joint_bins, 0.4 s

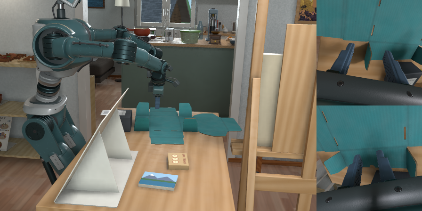R joints 92 27 -109 93 -78 54 -120, 471 -32 118, -1 34 -94, -1 -94 -34, 28. L joints 90 52 -106 99 102 -60 42, 465 190 122, 0 -34 -94, -1 -94 34, 54. Torso joints 411. Base. Camera 414 -1687 590, 4 96 -28, 100 -3 2

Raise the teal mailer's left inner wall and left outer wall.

120 106 126 86 129 142 111 64 124 123 125 89 116 109 102 125 128 128 128 128
